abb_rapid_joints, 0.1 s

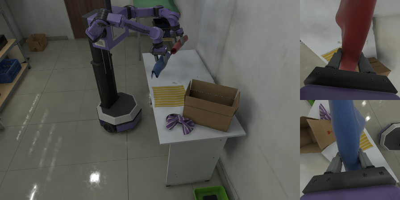R joints 138 23 29 79 119 70 90, 624 -239 358, 21 2 -98, -97 -8 -21, 50. L joints 94 28 97 79 45 106 106, 631 111 338, 31 -1 -95, 95 -3 31, 50. Torso joints 798. Base. Camera 1065 -1342 1102, -32 66 -68, 90 43 -1
T_ROB_R: MoveAbsJ [137.6,23.5,28.6,79.2,118.7,70.5,89.9], vmax, fine, tool0;
T_ROB_R: g_MoveTo 49.7;
T_ROB_L: MoveAbsJ [93.7,27.7,96.7,79.2,44.8,105.6,105.6], vmax, fine, tool0;
T_ROB_L: g_MoveTo 49.8;
Set_torso [798.1];
Set_base [0.0,0.0,0.0];

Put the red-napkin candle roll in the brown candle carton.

T_ROB_R: MoveAbsJ [137.8,23.5,28.6,79.4,118.7,70.5,90.0], vmax, fine, tool0;
T_ROB_R: g_MoveTo 39.7;
T_ROB_L: MoveAbsJ [93.8,27.9,96.8,79.5,44.8,105.7,105.7], vmax, fine, tool0;
T_ROB_L: g_MoveTo 39.7;
Set_base [0.0,0.0,-1.4];
